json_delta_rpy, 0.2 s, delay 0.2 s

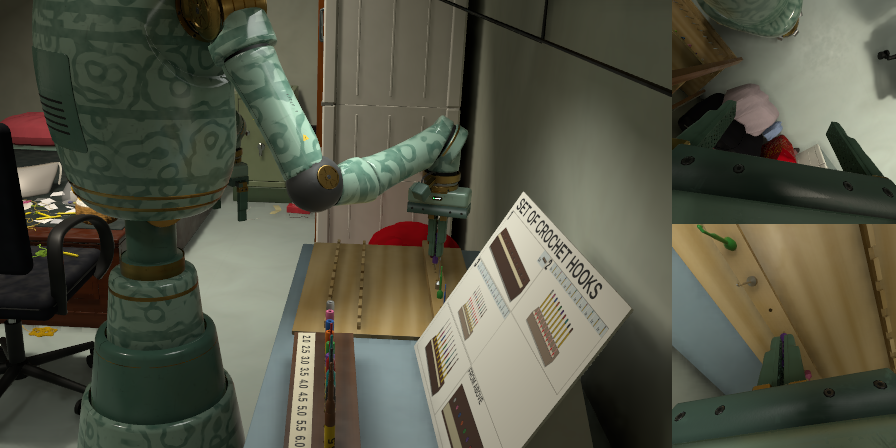R 399 -388 78, 0 0 -100, -55 84 0, 3. L 300 211 19, 0 0 -100, 0 100 0, 110. Base. Camera -597 -1326 566, 59 74 -31, 78 -62 2

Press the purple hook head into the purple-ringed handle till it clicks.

{"right": {"position": {"x": -51.1, "y": -29.2, "z": 9.5}, "rotation": {"roll": -0.1, "pitch": -0.3, "yaw": 0.4}, "grip": 0.00}}
